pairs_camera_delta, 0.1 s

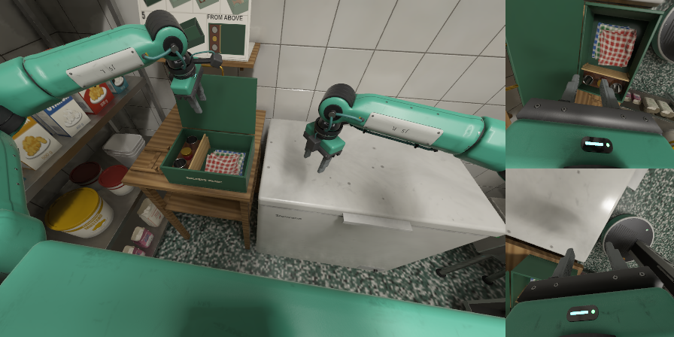R 198 -23 605, 0 62 78, 45 70 -56, 60. L -167 -207 596, 8 37 93, -16 92 -36, 40. Base. Head 9 52. Camera 652, 0 -62 -79

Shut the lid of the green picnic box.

R: position x=+0 y=+0 z=+0 | L: position x=+2 y=-17 z=-4 rotation rx=+1.4 ry=-1.5 rz=+0.5 | base forward=+0 left=+0 turn_left=+0.0
